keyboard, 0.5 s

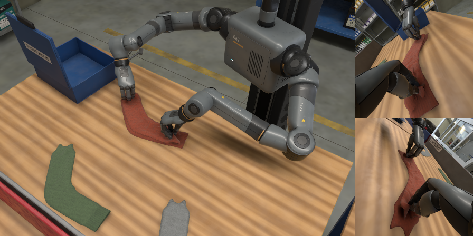R -206 1012 1103, -1 100 0, 23 1 -97, 0, tips 13 44 122, 24 49 124, 6 53 127, -13 47 121. L -22 1015 900, 1 100 0, 94 -1 -33, 0, tips 15 -41 124, 24 -53 125, 6 -52 125, -13 -48 121. Base. Camera 1045, 0 72 69, 100 1 0

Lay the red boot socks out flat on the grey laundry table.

R> f9 w10 z35 thumb -6 -60 21 index 4 44 12 middle 0 37 7 ring -1 23 1 L> d10 f7 s2 z35 thumb -6 61 21 index 4 -43 11 middle 0 -34 6 ring -2 -22 0
